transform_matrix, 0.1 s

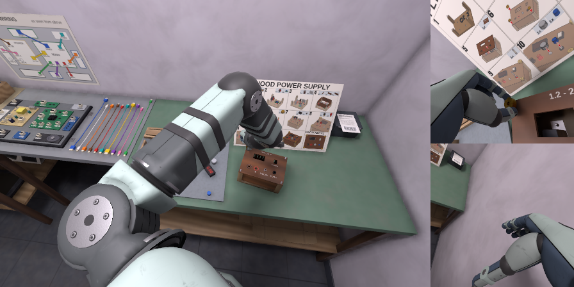R 332 -454 549, 0 0 -100, 100 0 0, 81, tips 13 -10 103, 18 89 104, 3 90 105, -11 90 102. L 573 305 92, 1 3 -100, -60 -80 -3, 5, tips 12 -26 104, 15 -50 106, 6 -38 59, -9 -35 52. Base. Head 43 52. Camera 109 51 764, 45 42 -79, 69 -73 0
right matrix: 0.000 1.000 -0.001 0.332 1.000 0.000 0.002 -0.454 0.002 -0.001 -1.000 0.549; gripper: 0.081; thumb: 0.013 -0.010 0.103; index: 0.018 0.089 0.104; middle: 0.003 0.090 0.105; ring: -0.011 0.090 0.102
left matrix: 0.801 -0.599 0.010 0.573 -0.599 -0.800 0.035 0.305 -0.013 -0.033 -0.999 0.092; gripper: 0.005; thumb: 0.012 -0.026 0.104; index: 0.015 -0.050 0.106; middle: 0.006 -0.038 0.059; ring: -0.009 -0.035 0.052
base: 0.000 0.000 0.000
head: 0.757 0.906

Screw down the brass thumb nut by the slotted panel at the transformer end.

right matrix: 0.000 1.000 -0.002 0.332 1.000 0.000 0.002 -0.454 0.002 -0.002 -1.000 0.549
left matrix: 0.801 -0.599 0.009 0.573 -0.599 -0.800 0.035 0.305 -0.013 -0.033 -0.999 0.092; gripper: 0.000; thumb: 0.010 -0.040 0.101; index: 0.017 -0.037 0.102; middle: 0.006 -0.038 0.058; ring: -0.009 -0.035 0.051
